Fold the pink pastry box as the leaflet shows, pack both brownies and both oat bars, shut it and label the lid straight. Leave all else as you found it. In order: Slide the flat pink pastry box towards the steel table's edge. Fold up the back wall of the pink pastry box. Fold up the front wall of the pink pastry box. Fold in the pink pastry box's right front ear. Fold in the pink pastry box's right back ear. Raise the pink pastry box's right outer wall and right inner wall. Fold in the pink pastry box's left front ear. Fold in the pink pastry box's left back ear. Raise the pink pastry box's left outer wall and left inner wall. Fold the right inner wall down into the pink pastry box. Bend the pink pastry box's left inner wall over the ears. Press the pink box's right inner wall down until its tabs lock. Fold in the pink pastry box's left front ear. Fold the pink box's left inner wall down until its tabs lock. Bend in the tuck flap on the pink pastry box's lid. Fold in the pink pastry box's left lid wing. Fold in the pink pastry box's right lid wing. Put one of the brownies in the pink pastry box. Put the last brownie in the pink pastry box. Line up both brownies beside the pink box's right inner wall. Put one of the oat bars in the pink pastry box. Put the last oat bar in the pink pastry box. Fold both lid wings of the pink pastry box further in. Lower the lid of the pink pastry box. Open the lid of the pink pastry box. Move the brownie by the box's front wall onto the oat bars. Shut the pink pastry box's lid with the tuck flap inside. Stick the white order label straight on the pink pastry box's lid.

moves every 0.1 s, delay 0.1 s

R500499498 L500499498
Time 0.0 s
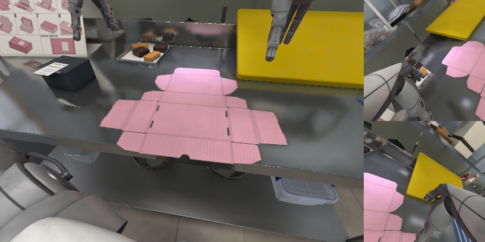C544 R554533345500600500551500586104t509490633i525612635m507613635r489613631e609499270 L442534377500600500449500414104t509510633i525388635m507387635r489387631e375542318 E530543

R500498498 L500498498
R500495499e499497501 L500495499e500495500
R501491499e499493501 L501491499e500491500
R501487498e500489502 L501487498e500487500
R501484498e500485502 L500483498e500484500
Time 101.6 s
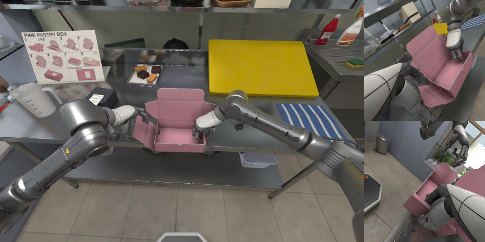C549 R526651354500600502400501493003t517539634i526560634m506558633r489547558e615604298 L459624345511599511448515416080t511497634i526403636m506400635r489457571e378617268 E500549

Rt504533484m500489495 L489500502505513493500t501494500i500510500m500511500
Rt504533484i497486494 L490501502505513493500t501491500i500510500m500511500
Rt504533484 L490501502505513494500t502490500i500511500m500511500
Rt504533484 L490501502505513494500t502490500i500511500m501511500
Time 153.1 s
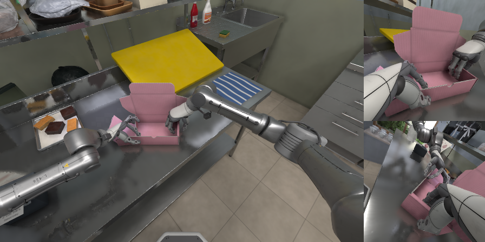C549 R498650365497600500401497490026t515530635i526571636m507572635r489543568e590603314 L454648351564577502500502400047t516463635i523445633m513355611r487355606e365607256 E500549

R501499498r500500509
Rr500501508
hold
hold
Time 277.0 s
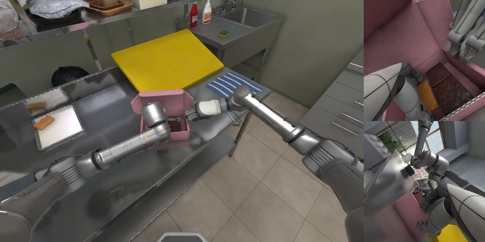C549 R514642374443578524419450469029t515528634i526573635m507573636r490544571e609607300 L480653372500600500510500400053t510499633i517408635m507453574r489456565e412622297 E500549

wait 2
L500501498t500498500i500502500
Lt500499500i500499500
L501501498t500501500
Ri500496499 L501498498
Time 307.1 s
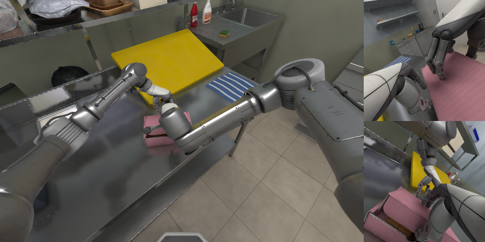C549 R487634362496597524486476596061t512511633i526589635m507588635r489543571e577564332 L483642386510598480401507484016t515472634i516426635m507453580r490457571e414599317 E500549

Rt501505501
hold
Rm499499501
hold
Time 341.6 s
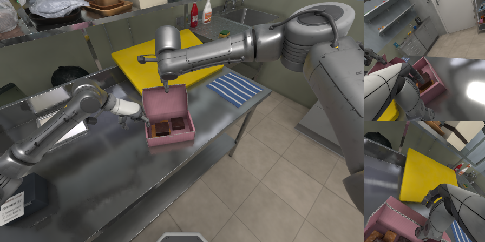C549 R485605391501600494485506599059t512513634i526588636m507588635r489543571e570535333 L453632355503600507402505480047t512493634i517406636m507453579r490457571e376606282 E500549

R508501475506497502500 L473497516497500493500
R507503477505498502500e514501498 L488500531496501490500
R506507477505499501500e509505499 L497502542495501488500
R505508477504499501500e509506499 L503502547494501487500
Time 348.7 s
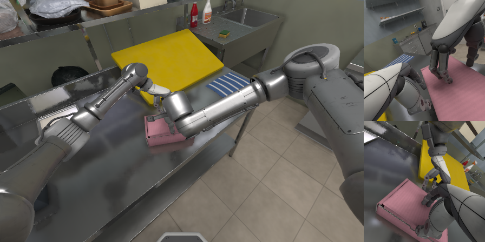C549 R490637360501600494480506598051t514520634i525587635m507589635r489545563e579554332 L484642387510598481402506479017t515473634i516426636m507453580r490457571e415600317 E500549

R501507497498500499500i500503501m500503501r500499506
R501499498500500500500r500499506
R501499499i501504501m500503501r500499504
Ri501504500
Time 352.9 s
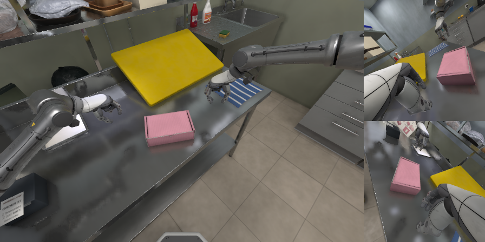C549 R544625388510599498405510528036t514525634i525577635m507577635r489543572e610536319 L430627364519596521443528423018t515473634i516426635m507453580r490457572e370613258 E500549

L488498481506483498500
L489497481506482498500
L490497482507482498500
L490498482507482498500
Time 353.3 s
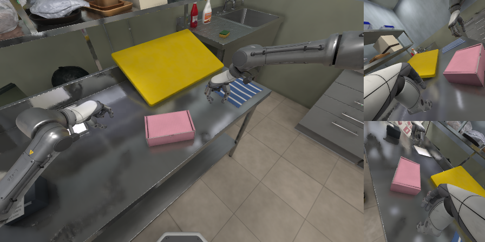C549 R544625389511599497405511528036t514525634i525577635m507577635r489543572e610536320 L425625357515593534464538414018t515473634i516426635m507453580r490457572e376623244 E500549

L490499484506484499500
L494499490503490500500
L499500496
hold
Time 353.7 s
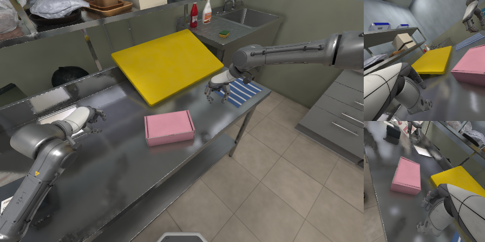C549 R544625389511599498405511528036t514525634i525577635m507577635r489543572e609536320 L421625353511590541478543412018t515473634i516426635m507453580r490457572e383630237 E500549

hold
hold
hold
R501498498
R501498498 L501499499
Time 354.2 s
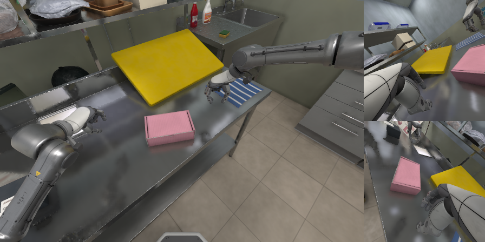C549 R544625389511599498405511528036t514525634i525577635m507577635r489543572e610536320 L422625353510591541478542412018t515473634i516426635m507453580r490457572e383630237 E500549

R500498498
hold
hold
hold
B500495504
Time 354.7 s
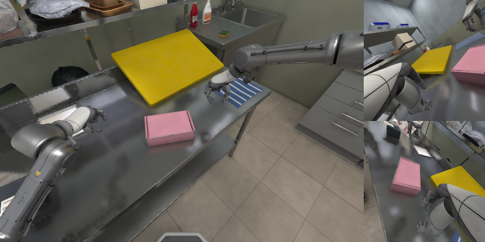C549 R544625388511599498405511528036t514525634i525577635m507577635r489543572e610536320 L422625353510591541478542412018t515473634i516426635m507453580r490457572e384630237 E500549

B500485515
B500471528
B501457541
B502446551
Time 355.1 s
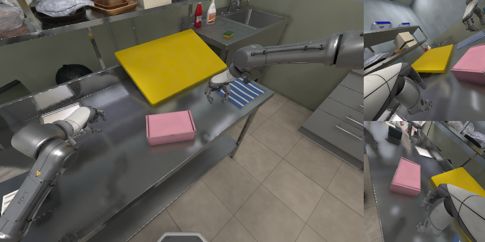C549 R545624388511599498405511528036t514525634i525577635m507577635r489543572e612536320 L423625353511591541478542412018t515473634i516426635m507453580r490457572e385630237 E500549

R504500499 L504498499500500500500 B503439558
B503435562
B503435563
B502439560
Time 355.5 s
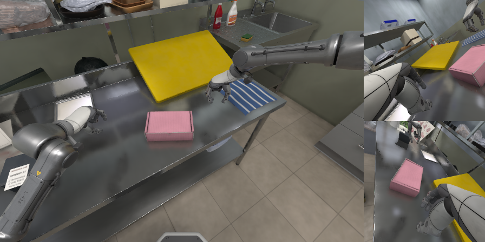C549 R544625389510599498405511528036t514525634i525577635m507577635r489543572e610536323 L422625353511591541478542412018t515473634i516426635m507453580r490457572e386630235 E500549

B502446553
B501455544
B501466533
B500480519
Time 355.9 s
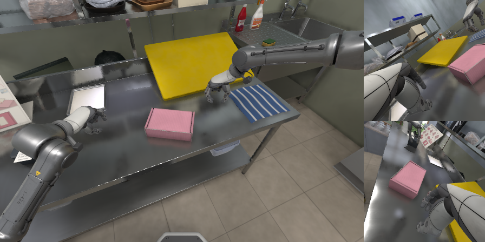C549 R544625389510599498405511528036t514525634i525577635m507577635r489543572e609536320 L421625353511591541478542412018t515473634i516426635m507453580r490457572e383630237 E500549

hold
hold
hold
hold
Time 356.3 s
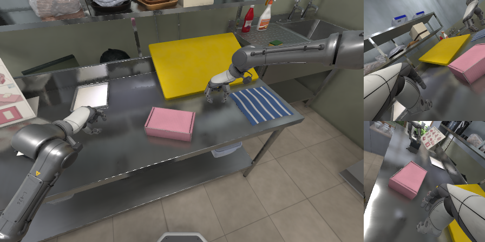C549 R543625388510599497405511528036t514525634i525577635m507577635r489543572e609536320 L421625353511591541478542412018t515473634i516426635m507453580r490457572e383630237 E500549

hold
hold
hold
hold
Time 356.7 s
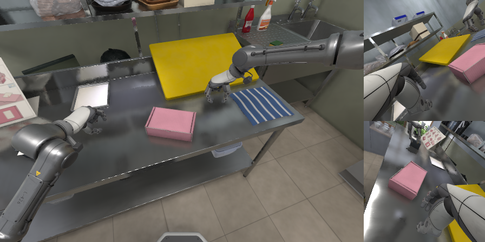C549 R544625388511599498405511528036t514525634i525577635m507577635r489543572e610536320 L422625353511591541478542412018t515473634i516426635m507453580r490457572e383630237 E500549

hold
R498499491500507500500 L478499487502496500500
R497499484500515500500 L457499476504492500500
R495498478500518500500 L445499468505490500500
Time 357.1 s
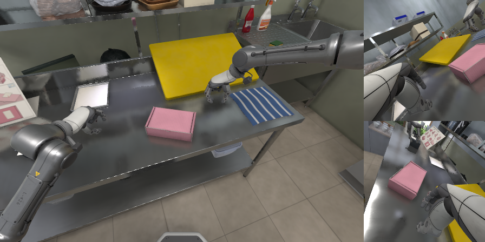C549 R544625387511599497406511532036t514525634i525577635m507577635r489543572e610534319 L419625351510590542480543412018t515473634i516426635m507453580r490457572e383629234 E500549

R494497478501518500500 L444499468504490500500
R494499479500518500500e492472497 L445499470504490500500
R495500481499517501500 L446500472504490501500
R497501487499511501500 L446500471504490501500
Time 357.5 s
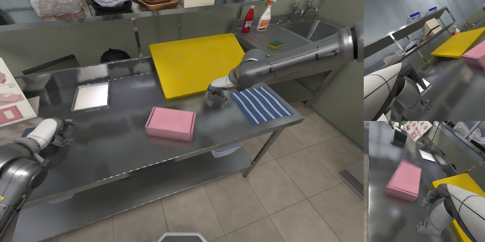C549 R542624380510599495417511555036t514525634i525577635m507577635r489543572e609522317 L396625340505587548492549413018t515473634i516425635m507453580r490457572e381625213 E500549

L447500470505490501500
L446499470505490500500
L447500471504490500500
L449501473504490501500
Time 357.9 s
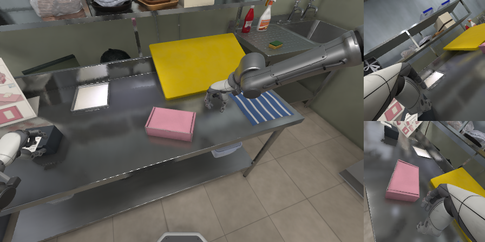C549 R540625377509599493423511562036t514525634i525577635m507577635r489543572e610522316 L370625327497584555505555416018t515473634i516426635m507453580r490457572e382617193 E500549

R500499499 L454504477504491501500e508498484
L466511487503493501500e508504494
L478518497e506508504
L488524507501498500500e506513512
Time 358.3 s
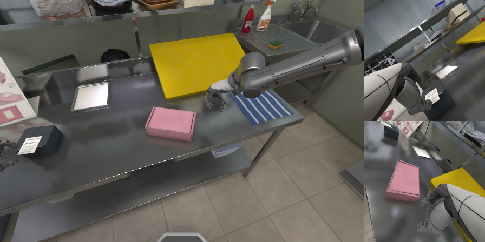C549 R540624377509599493422511562036t514525634i525577635m507577635r489543572e611522316 L353628320490581558514558420018t515473634i516426635m507453580r490457572e385616189 E500549

L495526512e506515516
L499518509e504511512
Le502505506
hold
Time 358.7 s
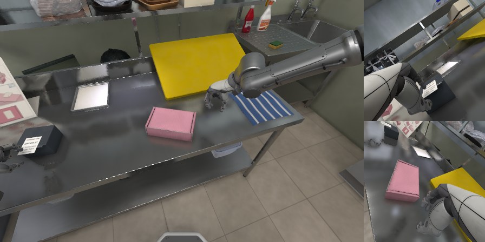C549 R540625377509599493422511562036t514525634i525577635m507577635r489543572e611522316 L350637324490581558515559421018t515473634i516426635m507453580r490457572e386620192 E500549

hold
hold
hold
R501500500 L501499500
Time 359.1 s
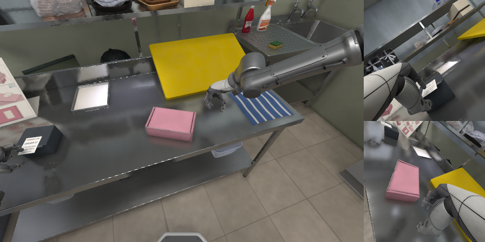C549 R540624377509599493422511562036t514525634i525577635m507577635r489543572e611522316 L350636324490581558515559421018t515473634i516426635m507453580r490457572e386620192 E500549

L501498500
L501498500
hold
hold
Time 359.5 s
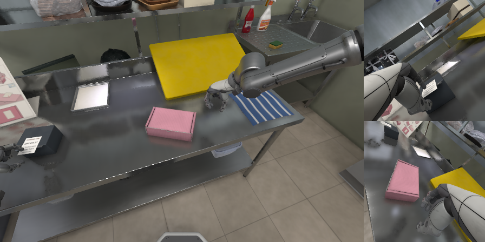C549 R541625377509599493422511562036t514525634i525577635m507577635r489543572e611522316 L350636324490581558515559421018t515473634i516426635m507453580r490457572e386620193 E500549

L499501506t500497500i500501500
L498503513t501494500i500504500
L498504517
L498504516t501495500i500504500
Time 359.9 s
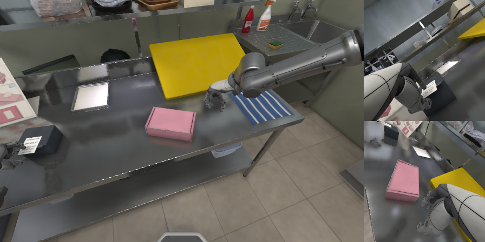C549 R541625377509599493422511562036t514525634i525577635m507577635r489543572e610522316 L350637328490581558515559421013t515469634i516428635m507453580r490457572e385621195 E500549

L499502509t501496500i500504500
Lt501496500i500504500
Lt501496500i501505500
Lt501496500i501505500
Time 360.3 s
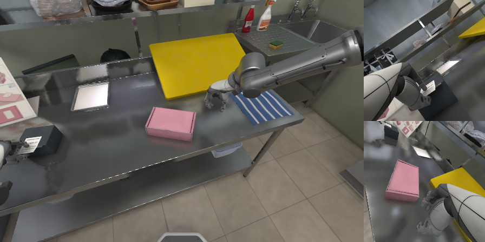C549 R541625377509599493422511562036t514525634i525577635m507577635r489543572e611522316 L349638331490581558515559421004t516463634i517433635m507453580r490457572e385623200 E500549

Lt500496500i500505500
Lt501496500i500505500
Lt500496500i500505500
Lt501496500i500501500
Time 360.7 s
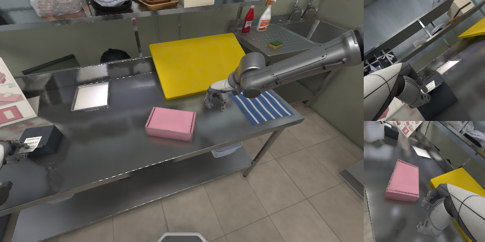C549 R541625377509599493422511562036t514525634i525577635m507577635r489543572e611522316 L349638331490581558515559421000t517459634i517438636m507453580r490457572e385623200 E500549

Lt501495500
Lt500497499i501505499
Lt501493497i502511497m500500498r500500498
Lt501489495i503516494m500500496r500500497
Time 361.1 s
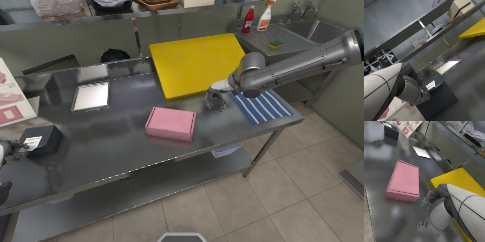C549 R541625377509599493422511562036t514525634i525577635m507577635r489543572e611522316 L349638331490581558515559421000t517456634i517438636m507453580r490457571e385623200 E500549

Lt501489495i503516494r500500497
L501500499t500491496m500500497r500500497
Lt500491497m500500497r500500497
Lt500492497m500500497r500500497
